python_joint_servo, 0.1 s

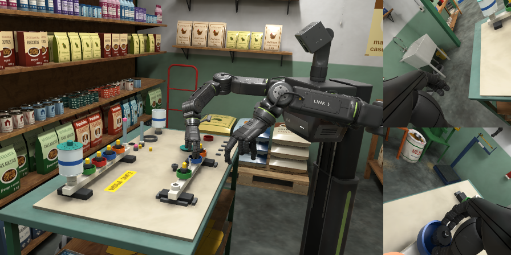R joints 93 32 -107 85 118 -46 -43, 543 -54 104, -1 -2 -100, 13 99 -3, 35, tips 12 15 104, 20 63 105, 5 64 105, -9 34 56, -19 33 49. L joints 125 77 -115 104 76 -68 41, 529 409 265, 0 0 -100, -98 -21 0, 69, tips 13 2 105, 20 -80 105, 5 -80 105, -8 -33 55, -18 -33 50. Torso joints 752. Base. Camera 874 1226 598, -23 -93 -28, -97 22 5
right.servo_j([1.624, 0.564, -1.868, 1.485, 2.067, -0.803, -0.751])
right.gripper.move(0.035)
right.move_thumb(0.012, 0.015, 0.104)
right.move_index(0.020, 0.063, 0.105)
right.move_middle(0.005, 0.064, 0.105)
right.move_ring(-0.009, 0.034, 0.056)
right.move_little(-0.019, 0.033, 0.049)
left.servo_j([2.185, 1.336, -1.999, 1.811, 1.333, -1.194, 0.718])
left.gripper.move(0.069)
left.move_thumb(0.013, 0.002, 0.105)
left.move_index(0.020, -0.080, 0.105)
left.move_middle(0.005, -0.080, 0.105)
left.move_ring(-0.008, -0.033, 0.055)
left.move_little(-0.018, -0.033, 0.050)
torso.move(0.752)
base.move(0.000, 0.000, 0.000)

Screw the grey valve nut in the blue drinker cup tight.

right.servo_j([1.518, 0.400, -1.719, 1.137, 2.251, -1.289, -1.479])
right.move_little(-0.018, 0.034, 0.049)
left.servo_j([2.186, 1.337, -1.999, 1.810, 1.334, -1.195, 0.717])
left.move_thumb(0.013, 0.001, 0.105)
left.move_ring(-0.008, -0.034, 0.055)
